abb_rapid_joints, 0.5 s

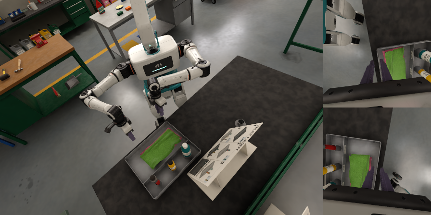R joints 99 57 -86 97 -88 98 -75, 492 -320 171, 9 -3 -100, -90 -43 -7, 22. L joints 99 0 -84 89 -85 92 25, 387 -98 170, 6 -8 -100, 91 42 2, 22. Torso joints 338. Base. Camera 1015 -77 1044, -61 0 -80, 28 94 -21
T_ROB_R: MoveAbsJ [98.9,57.0,-86.3,97.0,-88.3,97.6,-75.2], vmax, fine, tool0;
T_ROB_R: g_MoveTo 22.3;
T_ROB_L: MoveAbsJ [98.6,-0.1,-83.6,89.3,-84.6,91.9,24.9], vmax, fine, tool0;
T_ROB_L: g_MoveTo 22.4;
Set_torso [337.9];
Set_base [0.0,0.0,0.0];

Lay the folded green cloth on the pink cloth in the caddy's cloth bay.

T_ROB_R: MoveAbsJ [99.6,58.9,-85.6,100.4,-87.0,99.1,-73.6], vmax, fine, tool0;
T_ROB_L: MoveAbsJ [99.5,-0.2,-82.6,91.8,-83.1,92.9,27.8], vmax, fine, tool0;
